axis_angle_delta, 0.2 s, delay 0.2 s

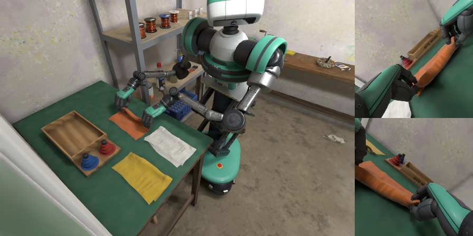R 530 -322 813, 36 6 -93, 92 17 37, 0, tips 15 43 122, 21 57 125, 4 58 124, -13 55 122, -27 56 109. L 495 -126 812, 37 -6 -93, -91 16 -38, 0, tips 16 -44 123, 22 -58 126, 3 -57 125, -13 -52 122, -28 -54 109. Base. Camera 824 493 1488, -48 -55 -68, -74 67 -1

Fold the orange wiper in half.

right position: 0.4 0.1 0.0; rotation: -0.34 0.78 0.53 1.9; thumb: 0.1 0.8 -0.3; index: -0.1 -0.8 -0.3; middle: 0.0 0.0 0.0; ring: 0.0 0.0 0.0; little: 0.0 0.1 0.0
left position: 0.5 0.1 0.0; rotation: 0.06 0.95 0.32 1.7; thumb: 0.0 -1.2 -0.5; index: -0.1 0.9 -0.3; middle: 0.0 0.4 -0.2; ring: 0.0 -0.1 0.0; little: 0.0 0.0 0.0
base: 0.0 0.0 0.0
